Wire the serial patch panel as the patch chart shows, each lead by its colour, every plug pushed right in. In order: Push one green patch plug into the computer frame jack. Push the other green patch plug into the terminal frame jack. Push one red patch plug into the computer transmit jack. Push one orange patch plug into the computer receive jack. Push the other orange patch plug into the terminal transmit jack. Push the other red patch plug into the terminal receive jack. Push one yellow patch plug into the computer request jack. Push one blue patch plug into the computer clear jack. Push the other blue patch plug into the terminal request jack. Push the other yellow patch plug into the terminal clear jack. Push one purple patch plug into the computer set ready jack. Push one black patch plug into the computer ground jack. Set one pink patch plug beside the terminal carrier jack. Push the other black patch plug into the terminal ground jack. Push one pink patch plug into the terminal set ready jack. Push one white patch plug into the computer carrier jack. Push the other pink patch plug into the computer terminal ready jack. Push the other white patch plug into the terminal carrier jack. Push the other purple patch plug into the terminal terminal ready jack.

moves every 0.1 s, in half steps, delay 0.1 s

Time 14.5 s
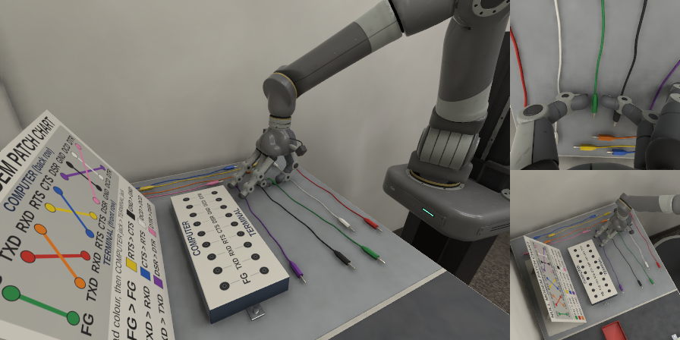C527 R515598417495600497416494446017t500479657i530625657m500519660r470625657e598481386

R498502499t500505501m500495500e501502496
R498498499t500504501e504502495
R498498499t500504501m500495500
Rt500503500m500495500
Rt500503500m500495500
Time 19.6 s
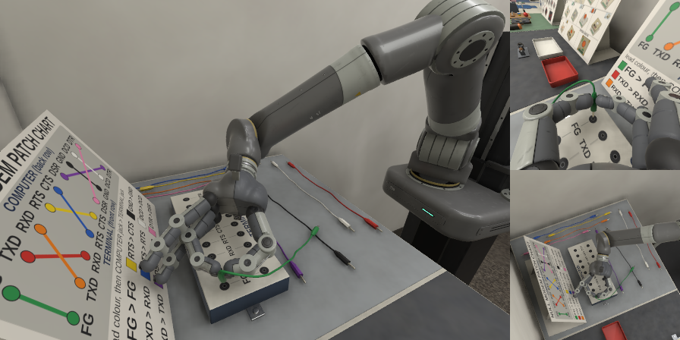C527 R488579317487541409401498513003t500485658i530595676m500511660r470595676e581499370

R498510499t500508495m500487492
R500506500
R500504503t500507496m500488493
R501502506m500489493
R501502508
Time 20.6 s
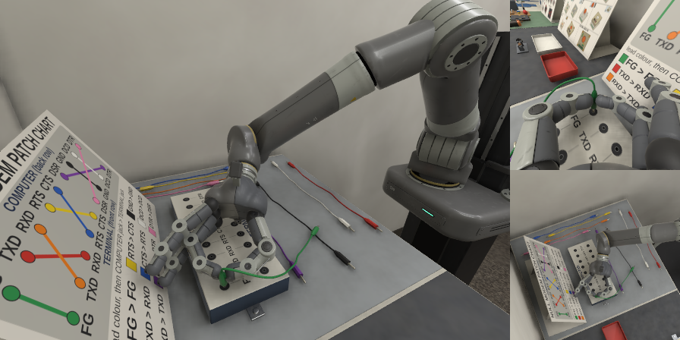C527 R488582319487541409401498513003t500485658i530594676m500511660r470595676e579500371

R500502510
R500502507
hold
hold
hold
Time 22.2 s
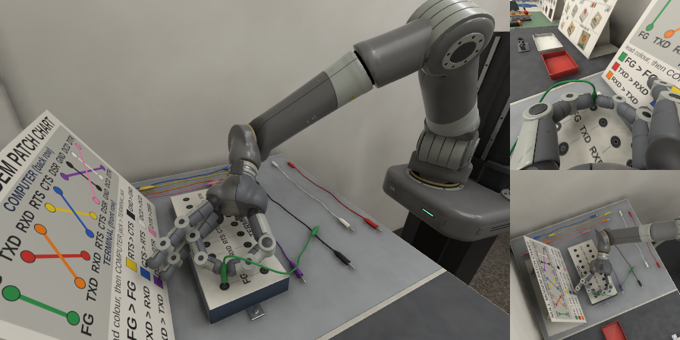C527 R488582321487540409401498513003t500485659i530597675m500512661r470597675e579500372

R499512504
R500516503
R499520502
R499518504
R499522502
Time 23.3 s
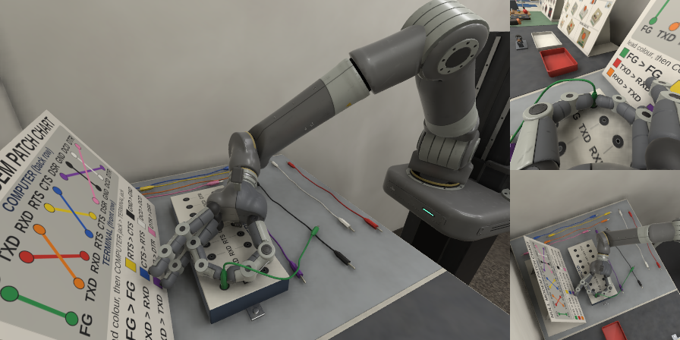C527 R488585321487539409401497513003t500485659i530595676m500511661r470595676e577502371

R500522507
hold
R499522504
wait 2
R499512504t500512492m500481488
R501504506t500501500m500499500e504502495
R501502506t500498500m500501500
R499502504t500497500m500503500
R498494499t500496499m500504499
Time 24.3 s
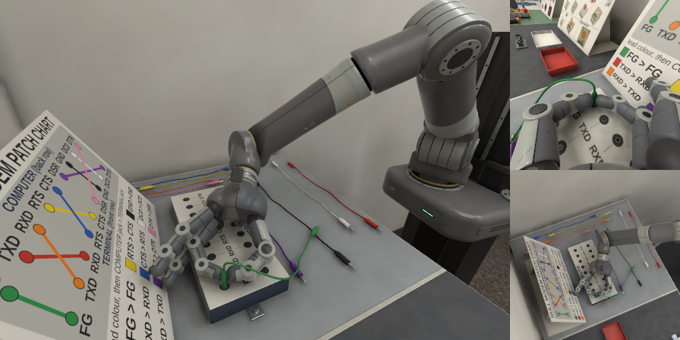C527 R488585321487540409401497513004t500484659i530595676m500511661r470596676e577502371

R501486496500502500500t500495499i500509496m500506499r500506497
R500488493500506500500i500519490r500518490
R499496492500508500500t500506500i500529481m500495500r500529481
R501500488500508500500t500507500i500522484m500495500
R501500491500506500500
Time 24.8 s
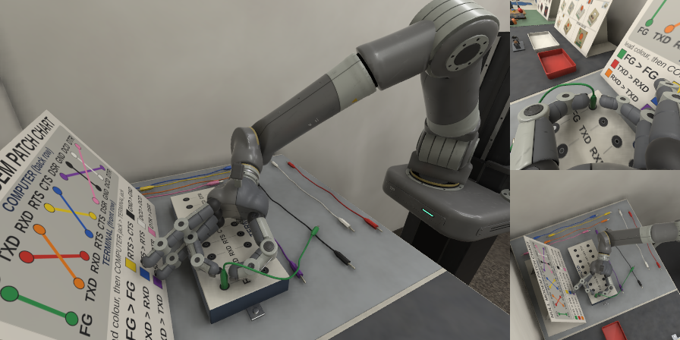C527 R488584320484541410401498516014t500480658i530612667m500517660r470610669e580500370

R499500494t500500499m500499499
Rt500507495i500498502m500486492r500499500
R498502496t500516489i500495504m500474482r500496503
R500504497t500522485i500493506m500467474r500492506
R501506498t500521486i500492506m500469476r500493505
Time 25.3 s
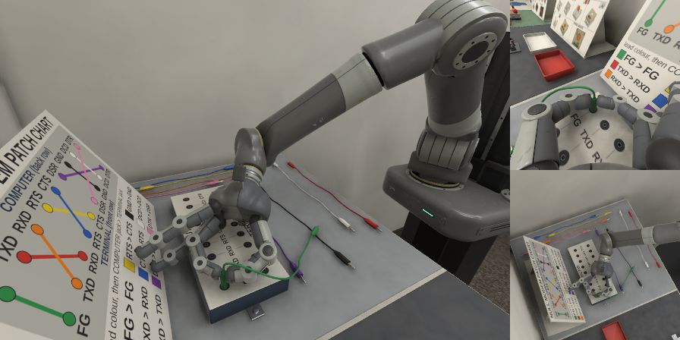C527 R488584319482541411402498519004t500484657i530622659m500511659r470619662e581500369

R500510500t500521487i500492506m500469477r500495504
R500514500i500492506r500498501
R498518499i500492505
R500522497i500492505r500500499
R498526499i500492505r500502499
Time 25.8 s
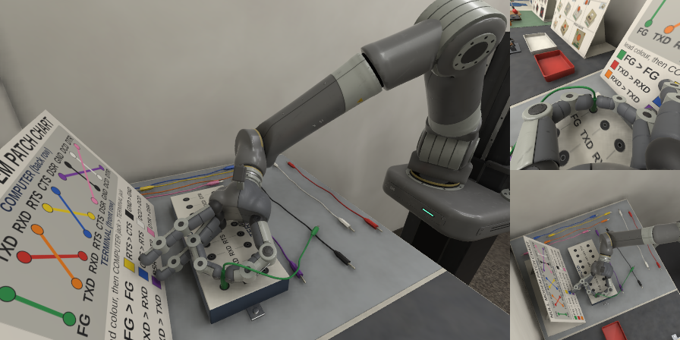C527 R488584319482540410402497519003t500485657i530611667m500511658r470606671e581500369

R498528499i500492505
R498530499i500492505
R500530497i500491504
R502530497
R501530498501500498500
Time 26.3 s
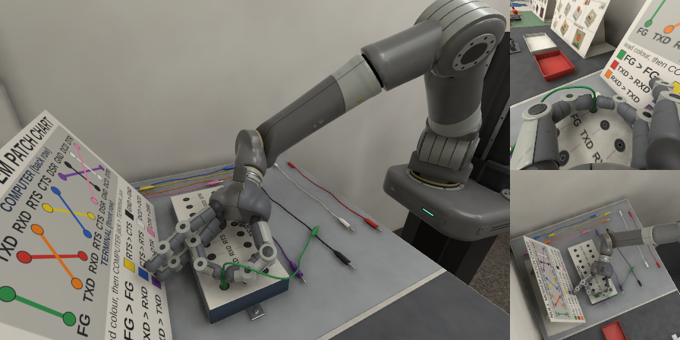C527 R488584319481540410402497519003t500485656i530599674m500511658r470607671e581500369

hold
R498530499
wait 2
R498522499t500511494m500482490
R498516499t500499500m500499500r500501500
R500510497t500498500m500501500
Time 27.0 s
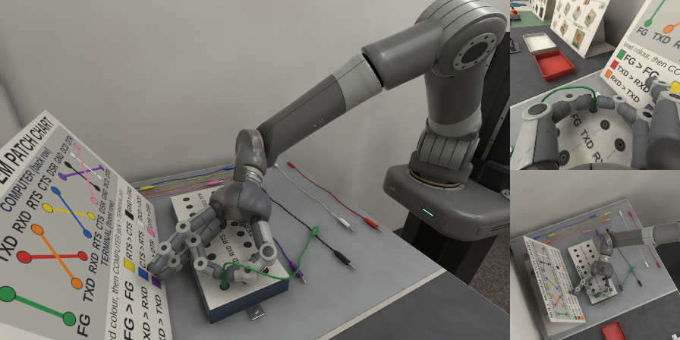C527 R488584319481540410402497519003t500485656i530595676m500511658r470607671e581500369

R500504497t500498500m500502500
R500502497t500497500m500503500r500501500
R500500500i500502499m500503500r500500501
R500494507
R502484521r500501500
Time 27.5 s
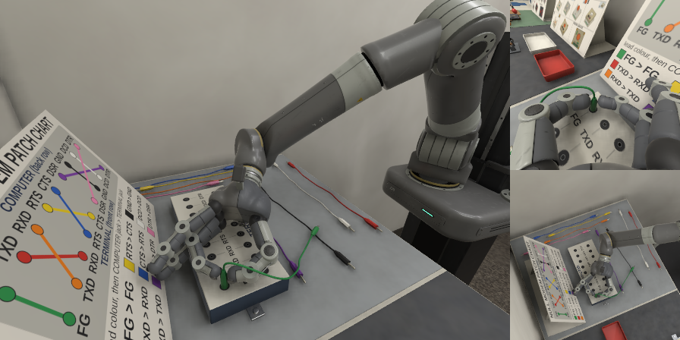C527 R488584319482541411402498519011t500481657i530595675m500515659r470608670e581499370

R505476548i500510495m500501500r500506496
R506472574504502501500t500500501i500515492m500502501e507474527
R512474593517506497500i500521487r500510493e528464526
R523480598532508494500t500499501i500518488m500502501r500508493e550454524
R533486601541512491500i500514490r500507494e566450521
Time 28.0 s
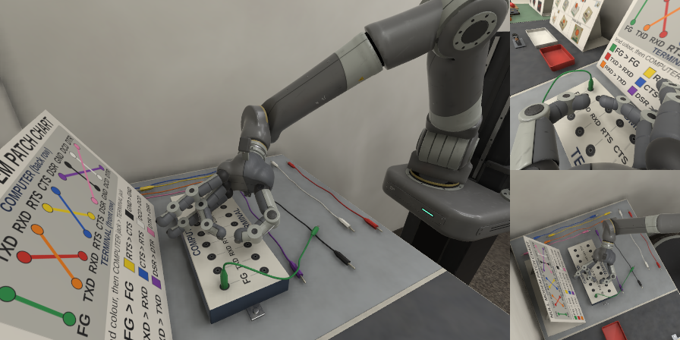C527 R490578338479549415403497522014t500480657i530613666m500517659r470615665e585493376

R540490598547514490500e577452514
R547494591549514487500i500504496r500505496e580460509
R553496580551516485500t500499500i500502498m500501500
R561500572551516485500r500505496e581462522
R571502562549514484500r500505496e577460544
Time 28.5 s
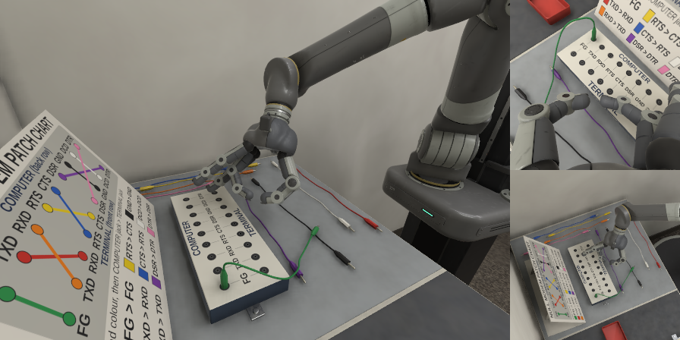C527 R501576362476579443406496534015t500480657i530623658m500518660r470618663e605481380

R576504545546514481500r500505496e570468551
R580508526544514480500t500499500m500501500r500504496e560476544
R584512494544512480500r500503497e546486521
R584518462543512482500e537502473
R563520447536510484500e525520432
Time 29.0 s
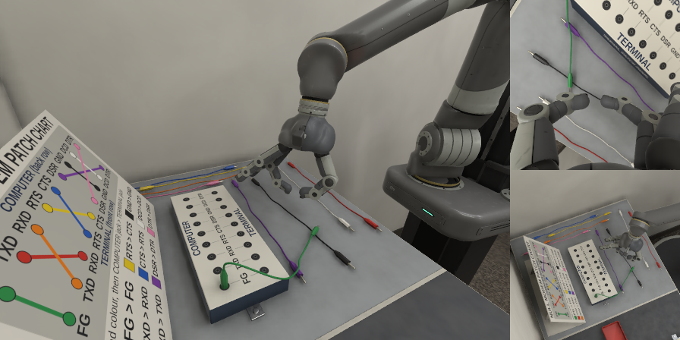C527 R525579371488598487411495546017t500479657i530625657m500519660r470624658e623472392

R536522450524506488500e509528420
R515518469513504492500e500522443
hold
R503500500
hold
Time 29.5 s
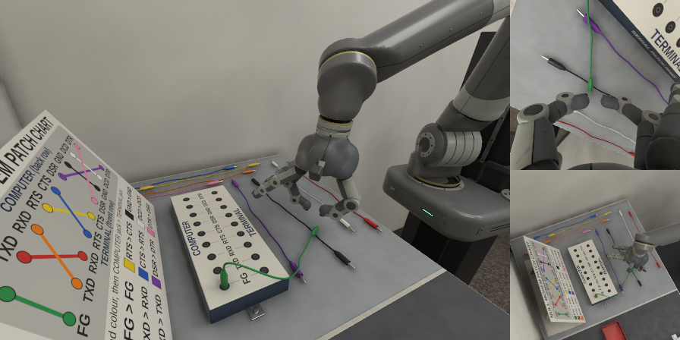C527 R533583363494600503413494549018t500478657i530625657m500520660r470624657e626477378

R501500498
R501512496496494502500
R503528492489484505500
R503540492485482507500
R502546494488486506500
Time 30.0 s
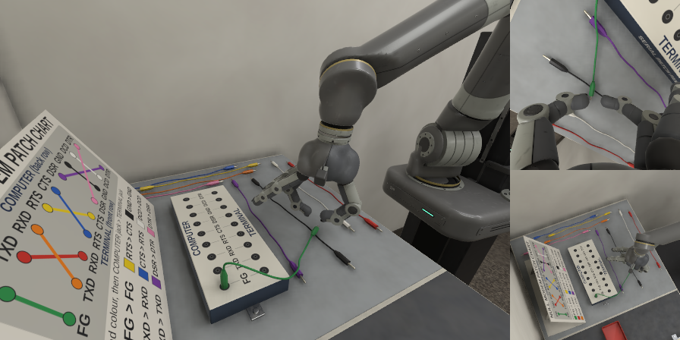C527 R533587361493600497410495542018t500478657i530625657m500520660r470624657e626476381

R501534498
R500514500497498500500
hold
R500498500499500502500
hold
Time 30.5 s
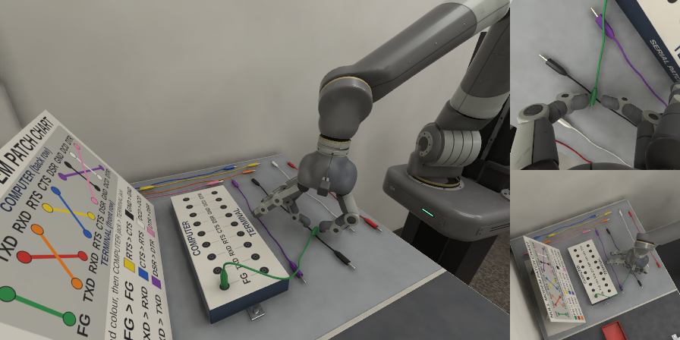C527 R533593361491599492408495538018t500478657i530625657m500520660r470624657e624475382

hold
R498504499503504500500
R498508496505512496500
R498512493508516496500
R498514496508518496500
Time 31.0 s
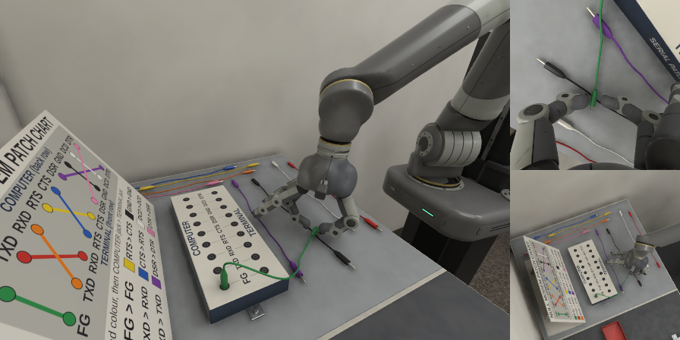C527 R533594360492600495410494544018t500478657i530625657m500520660r470624657e624476380

R500516497505514496500
R498518499
R500514500
hold
Rt500499501
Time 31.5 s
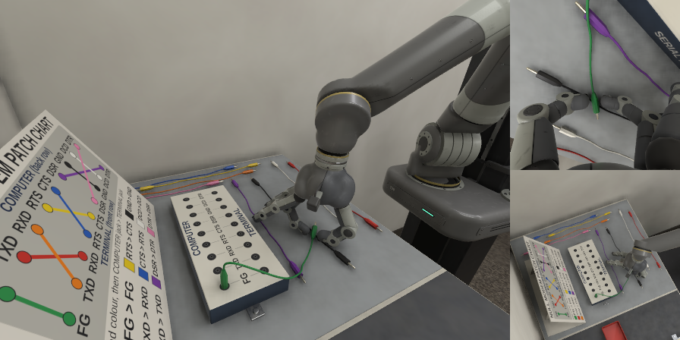C527 R533598360493600499414495550017t500479657i530625657m500520660r470624657e622480372

R499502502t500504501m500495500
hold
Rt500501501
Rt500498501m500495500
Rm500495500
Rm500495500
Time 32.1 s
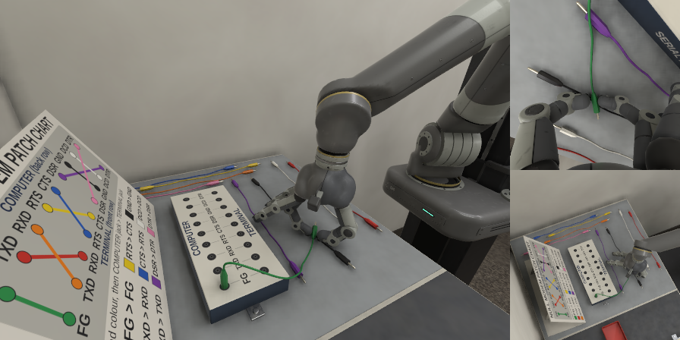C527 R533598359494600499414495550012t500480657i530625657m500515660r470624657e622480372

Rt500502500i500499501m500499499
Rt500505499i500495504m500496497r500496504
Rt500507498i500493506m500493496r500493506
Rt500507498i500493506m500492496r500493506
Ri500492506m500495498r500492506
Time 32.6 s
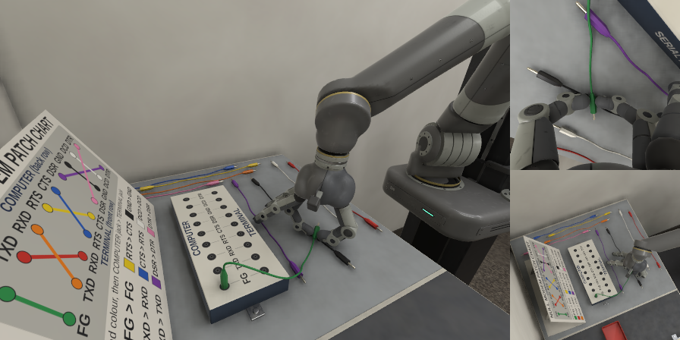C527 R533598359494600499414495550006t500480657i530621660m500510658r470622660e622480372

Rt500504499i500492506m500498500r500492506
Ri500492506
Ri500494504r500495503
Rt500505499i500497502r500498501
hold
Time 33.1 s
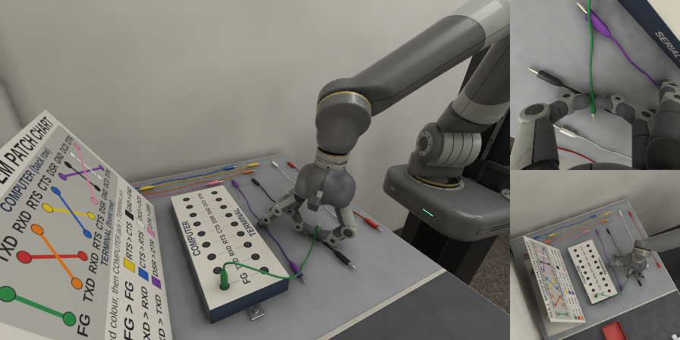C527 R533598359494600499414495550005t500480657i530610668m500509659r470611668e622480372

Rr500499501
Rm500497499
hold
Ri500501500r500499500
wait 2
Ri500502498e493494512
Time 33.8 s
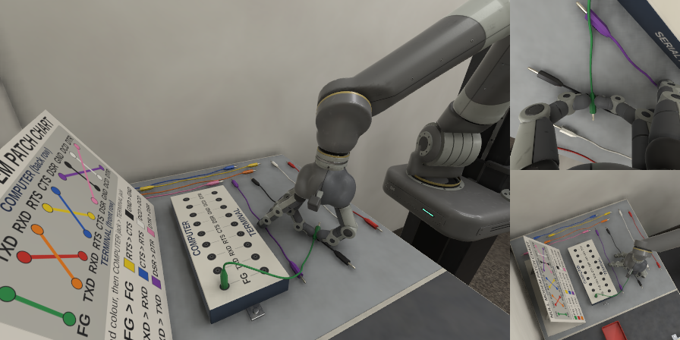C527 R533598359493600499414495550005t500481658i530611668m500509659r470610668e623480372

Ri500503497e486488529
Re484486535
Ri500498501e484486535
Re484488533
Re485490531
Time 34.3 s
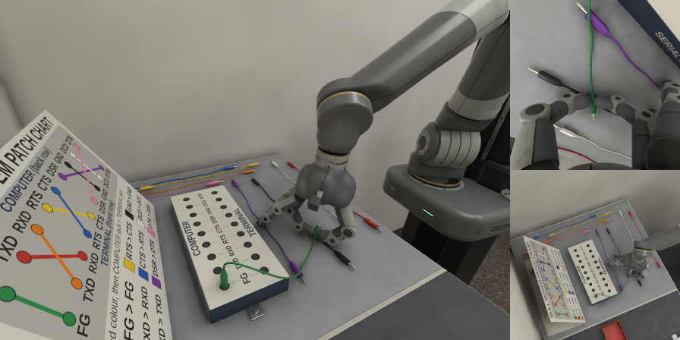C527 R533598359493600499414495550005t500481658i530612666m500509659r470610667e620477380

Re487492525
hold
hold
R496494502
R496482502502504501500
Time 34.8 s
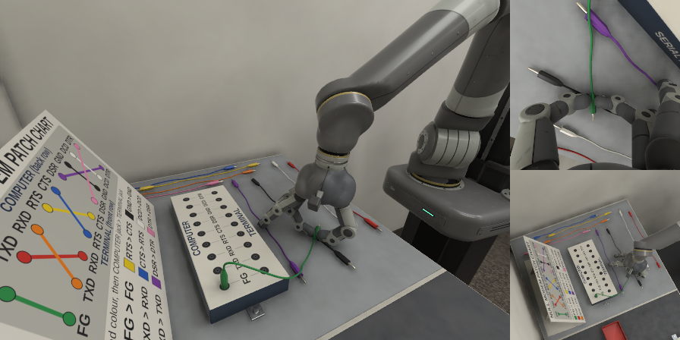C527 R533598359494600499414495550004t500481658i530610668m500509659r470610667e617475385

R498476499500516500500
R500474497500526500500t500504499i500498501m500495498r500498501
R494472495500534500500t500505498i500496502m500494497r500496503
R493472490500542500500i500494503m500493497r500495504
R488474486500548500500t500506498i500494504m500492496r500494504
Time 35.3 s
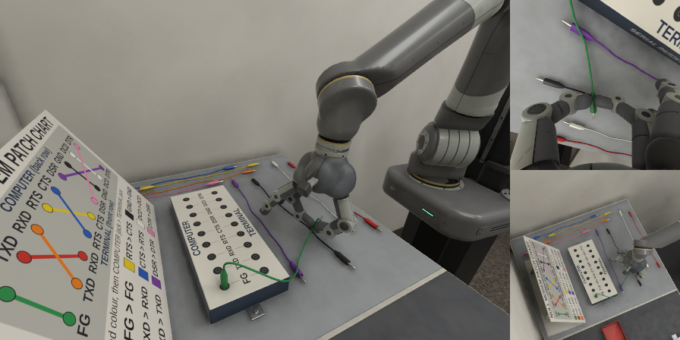C527 R532591359493600501428495569003t500483658i530607669m500510660r470608669e619475386

R486476482500552500500t500506497i500494503m500491495r500493504
R484478481500554500500i500494503m500490495
R484482481500554500500t500506497i500493503r500494503
R484484481500554500500i500495503r500494503
R484484481500554500500
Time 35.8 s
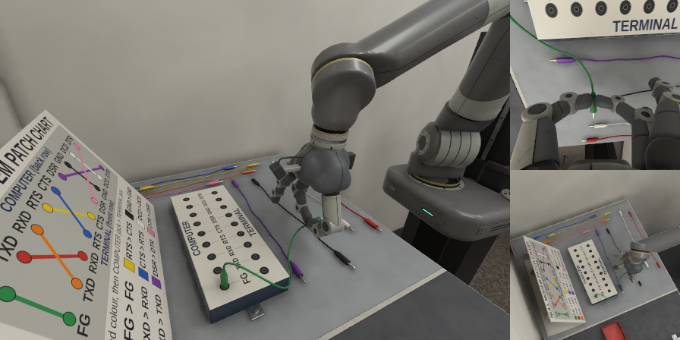C527 R528584354495600504471495596002t500484658i530599674m500509660r470600674e620478378

R483486480502554501500
R483488480500554503500i500498501m500490494r500498501
R483488480501552513500
R484488481505550521500
R485488479507548525500
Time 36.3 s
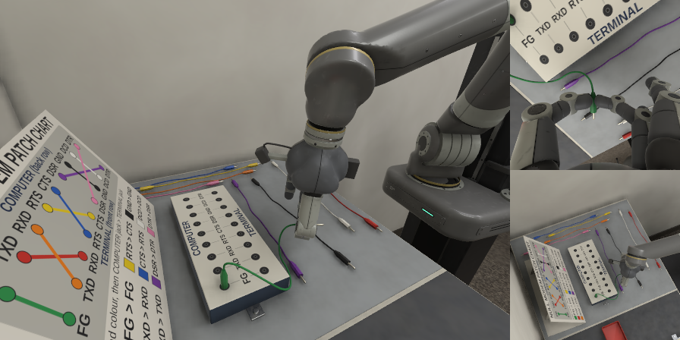C527 R523580348491599508524494597002t500484658i530595676m500509660r470596676e620483367

R483490480510546527500e541542436
R483490480514544528500
R482490477520542530500
R479490477524540532500
R478492476526534532500
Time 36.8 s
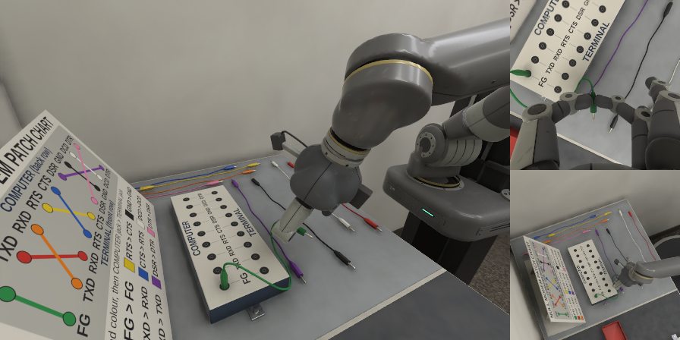C527 R518577343473592530564494576002t500484658i530595676m500509660r470596676e630497348

R476492472532520534500
R471490472539506538500
R471490469541500539500
R469494468541500539500
R464504471539500535500
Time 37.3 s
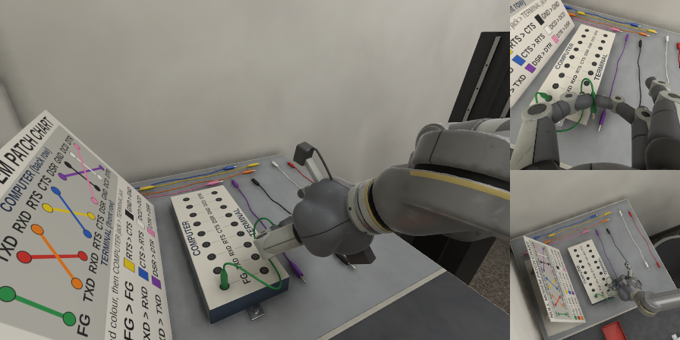C527 R510574335450563560575497566002t500484658i530595676m500509660r470596676e637525329

R465512477534498532500
R471522492525498523500
R482528501515500513500
R489520505507500508500
hold
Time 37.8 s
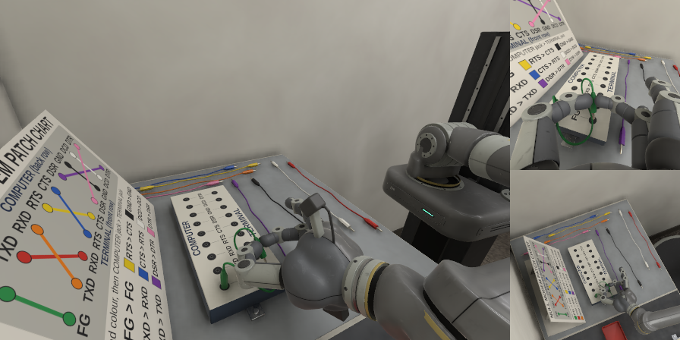C527 R502577332440535572576498565002t500484658i530595676m500509660r470596676e635551321

R500500503
hold
hold
hold
R500508503
R500516503
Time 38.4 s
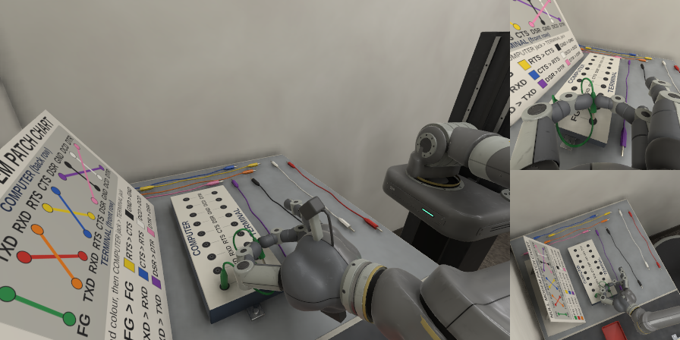C527 R502578332439534572576498565002t500484658i530595676m500509660r470596676e635553320

R497514498
R493508492
R490504490
R490502490
R500498497
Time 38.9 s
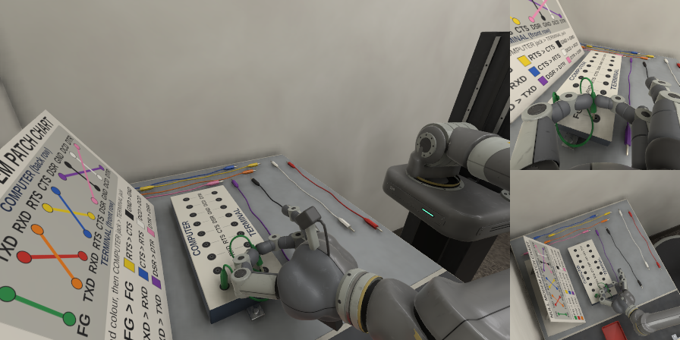C527 R501581331439534572576498565002t500484658i530595676m500509660r470596676e634555320

R509496509
R509498511
R504504508
R502508504
R502506501
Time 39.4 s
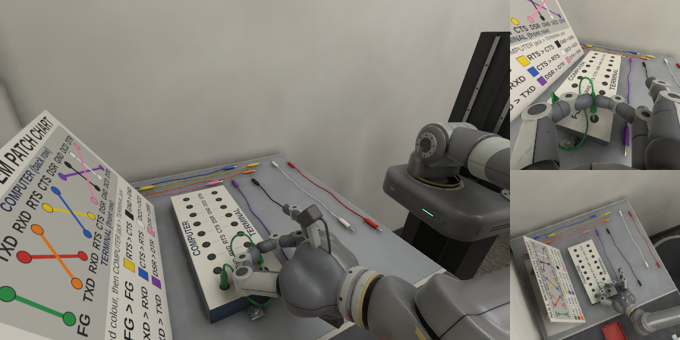C527 R502581332439534572576498565002t500484658i530595676m500509660r470596676e635554320

R504504498
R505500496
R506500495
R506500495
R506500495
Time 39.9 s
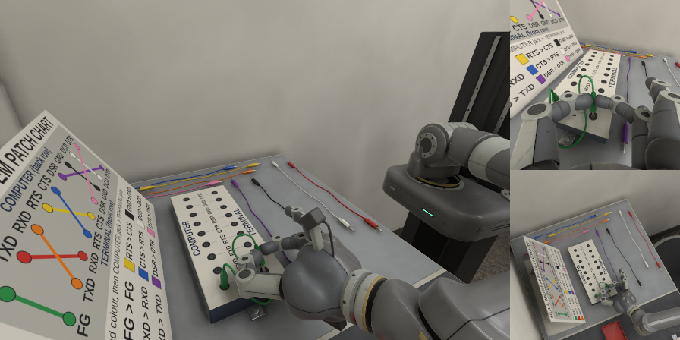C527 R503582332439534572576498565002t500484658i530595676m500509660r470596676e636555320

R506500492
R506502492
R506502495
R508502496
R508504493
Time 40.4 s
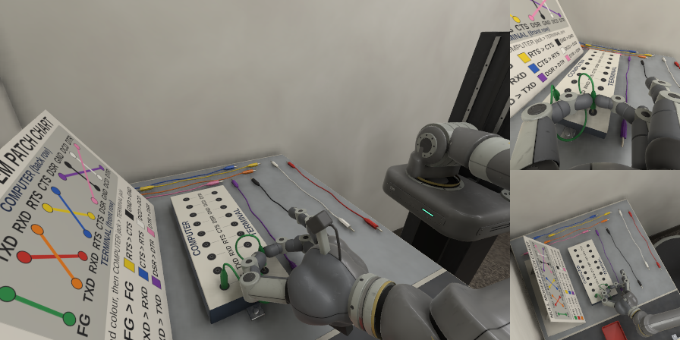C527 R504582330439534572576498565003t500483658i530595676m500510661r470596676e637555320

hold
hold
hold
hold
hold
Rt500513493i500504498m500481488r500503498
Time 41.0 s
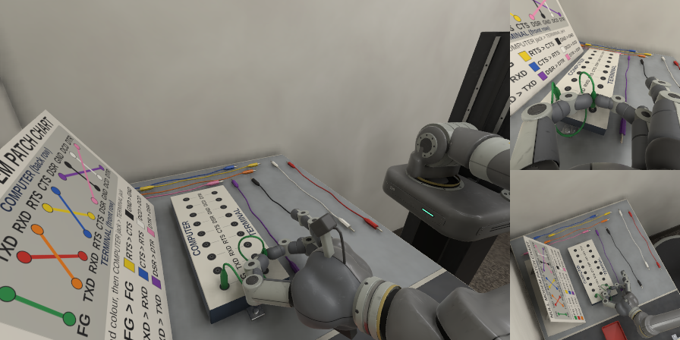C527 R505582329439534572576498565003t500483659i530595676m500510661r470596676e637555320

Rt500520487i500505498m500471478r500505498
Rt500523484i500503499m500466472r500502499
R503502500t500524483i500499500r500499500
R503504500i500496501m500465471r500497501
Ri500496501r500497501
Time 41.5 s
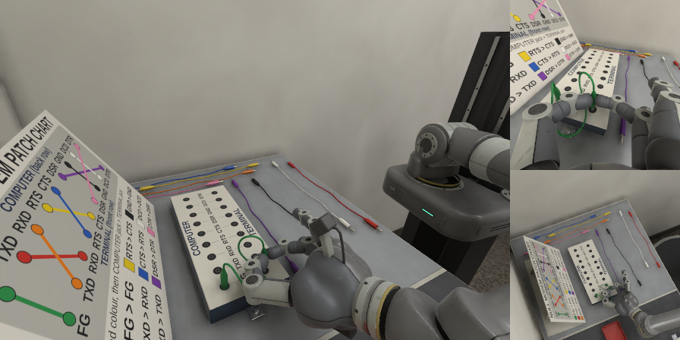C527 R505582329439534572576498565003t500484659i530599675m500510661r470598675e637555320

Ri500498501
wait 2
R501504498
R500504497
R500508497
R501510498
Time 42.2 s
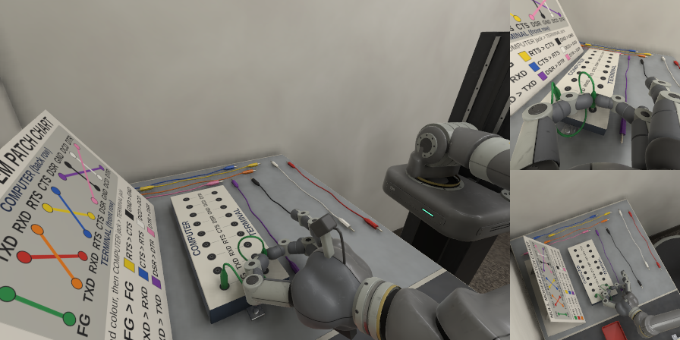C527 R505582329439533572576498565003t500484659i530595676m500510661r470595676e637555320

R501514498
R502520497
R503520500
R503524500
R501528498
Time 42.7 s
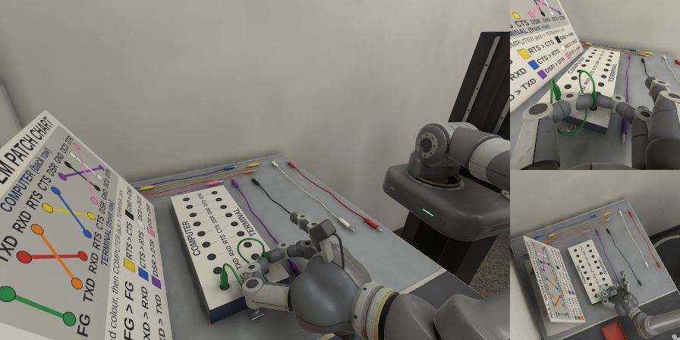C527 R505584329439533572576499565002t500485659i530595676m500510661r470595676e637557320

R501530498
R502524501
R503526502
R500526500
R498526499
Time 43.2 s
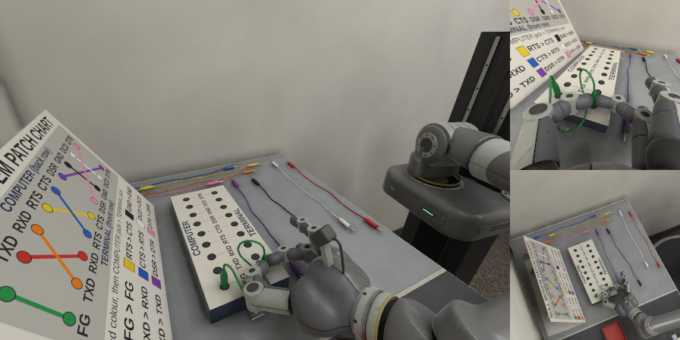C527 R505586329438533572575499566002t500485659i530595676m500510661r470595676e638558320

hold
R500526500
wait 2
R500520500t500521485i500503499m500467474r500502499
R500514500t500512492i500514493m500481486r500513493
R500508500t500500498i500522487m500500496r500525485
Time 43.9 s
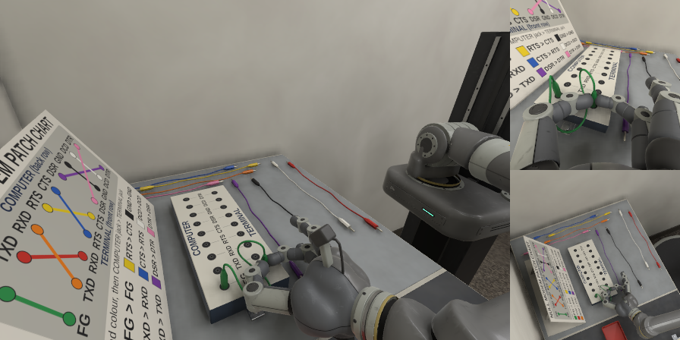C527 R505586329439533572576499565002t500485659i530597675m500510661r470596675e637558320

R500504500t500495500i500521487m500508499r500521487
R500502500t500494499i500516489m500509499r500516489
R502496501i500511491m500509500r500509492
R507486498m500504501
R516476495t500499500m500500501
